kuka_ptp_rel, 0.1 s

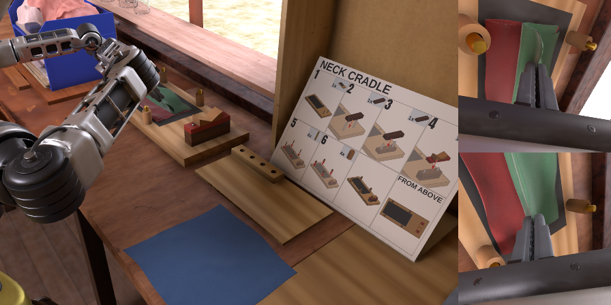R joints 101 -11 -114 50 -103 70 -1, 628 43 975, 59 -18 -79, 73 -30 61, 2. L joints 86 32 -82 64 -106 57 104, 689 187 975, 58 -18 -79, 74 -29 61, 2. Torso joints 391. Base. Camera -228 -685 1517, 72 41 -56, 50 -87 1

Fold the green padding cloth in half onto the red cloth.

R: PTP_REL {A1 -0.33, A2 -0.34, A3 0.27, A4 -0.48, A5 0.57, A6 0.41, A7 -0.21}
R: GRIP(5.0)
L: PTP_REL {A1 -0.08, A2 0.23, A3 -0.01, A4 0.07, A5 0.69, A6 0.85, A7 -0.63}
L: GRIP(4.6)
